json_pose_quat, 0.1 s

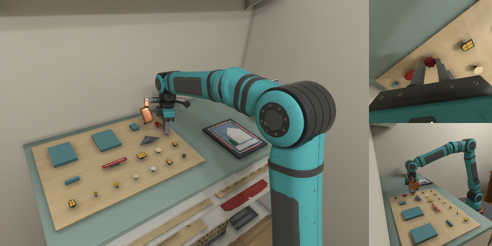R 723 -343 818, 0 0 -100, -71 71 0, 28. Camera 247 365 1417, 40 -73 -55, -85 -52 8
{"arm": {"position": [0.723, -0.343, 0.818], "rotation": [0.002, 0.383, -0.924, -0.001], "gripper": 0.028}}

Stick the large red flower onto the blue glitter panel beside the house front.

{"arm": {"position": [0.707, -0.353, 0.839], "rotation": [0.002, 0.383, -0.924, 0.000], "gripper": 0.026}}
